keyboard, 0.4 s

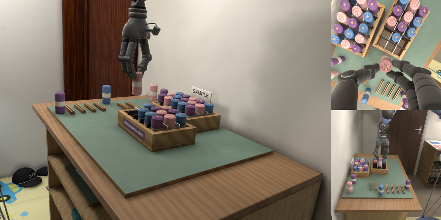R -90 149 955, 2 100 -2, -55 -1 -83, 21, tips 0 -26 176, 15 23 178, -15 12 177. Base. Camera 339, 2 28 96, 100 -8 0

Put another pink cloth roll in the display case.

> d12 r13 s81 q6 x15 thumb 0 -1 1 index 0 1 0 middle 0 1 1
